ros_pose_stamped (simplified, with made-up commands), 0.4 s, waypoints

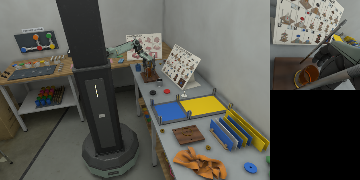R 233 -485 109, -2 1 -100, -62 -78 1, 63, tips 19 15 149, 31 97 150, 8 98 150, -13 49 80. Base. Camera -1309 -132 885, 83 -11 -54, -17 -98 -7
pose: {position: {x: 0.2325, y: -0.4855, z: 0.1091}, orientation: {x: -0.944, y: 0.329, z: 0.011, w: 0.001}}
gripper: {position: 0.0634}
thumb: {thumb_x: 0.0193, thumb_y: 0.0145, thumb_z: 0.1490}
index: {index_x: 0.0309, index_y: 0.0966, index_z: 0.1499}
middle: {middle_x: 0.0078, middle_y: 0.0975, middle_z: 0.1501}
ring: {ring_x: -0.0134, ring_y: 0.0486, ring_z: 0.0796}
base: {forward: 0.0000, left: 0.0000, turn_left: 0.000}

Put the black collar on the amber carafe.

pose: {position: {x: 0.2330, y: -0.4862, z: 0.2520}, orientation: {x: -0.944, y: 0.329, z: 0.011, w: 0.001}}
gripper: {position: 0.0631}
index: {index_x: 0.0309, index_y: 0.0968, index_z: 0.1499}
middle: {middle_x: 0.0078, middle_y: 0.0979, middle_z: 0.1500}
ring: {ring_x: -0.0134, ring_y: 0.0488, ring_z: 0.0790}
base: {forward: -0.0001, left: 0.0000, turn_left: 0.000}
